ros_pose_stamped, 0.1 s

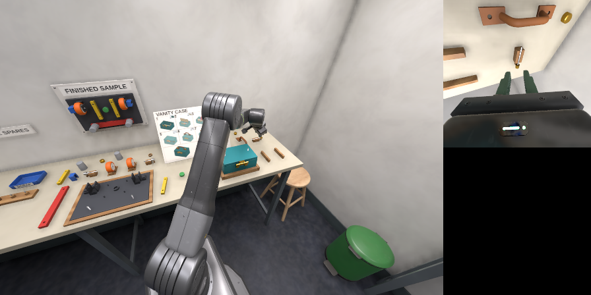R 506 -649 100, 36 -49 -80, 93 7 37, 27. Base. Camera -93 -45 613, 69 -38 -61, -48 -87 0
pose: {position: {x: 0.5056, y: -0.6491, z: 0.1001}, orientation: {x: 0.680, y: 0.661, z: -0.045, w: 0.315}}
gripper: {position: 0.0269}
base: {forward: 0.0000, left: 0.0000, turn_left: 0.000}

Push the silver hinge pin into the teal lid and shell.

pose: {position: {x: 0.5179, y: -0.6789, z: 0.0860}, orientation: {x: 0.731, y: 0.616, z: -0.045, w: 0.292}}
base: {forward: -0.0002, left: 0.0000, turn_left: 0.000}
